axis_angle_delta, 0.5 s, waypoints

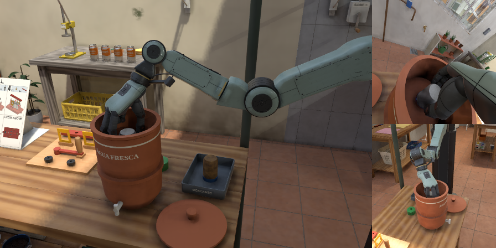R 837 -53 229, 1 -1 -100, 82 57 0, 56, tips 19 19 149, 30 94 150, 8 94 150, -13 48 80. Camera 666 775 681, -1 -89 -45, -100 2 -1

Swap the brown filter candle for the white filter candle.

position: -0.1 0.1 0.0; rotation: 0.03 0.01 1.00 23.6; gripper: 3.3; thumb: 0.0 0.6 0.0; index: 0.0 -0.8 0.0; middle: 0.0 -0.8 0.0; ring: 0.0 0.0 0.0
